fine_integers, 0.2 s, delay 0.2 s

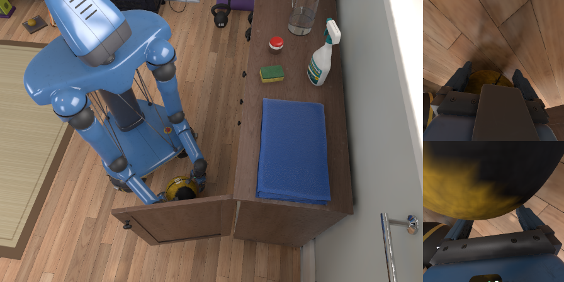R 383 -92 69, -32 31 -89, 93 -6 -36, 94. L 407 115 76, 1 -21 -98, 100 -7 2, 94. Camera 1007 -163 1836, -39 27 -88, 60 80 -3
38261,-9204,6919,-20029,-17791,470,9400,40667,11480,7633,21745,20234,-2092,9400

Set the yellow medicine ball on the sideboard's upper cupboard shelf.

39290,-6910,7718,-19982,-17987,261,9400,41211,9254,8392,21560,20185,-1925,9400
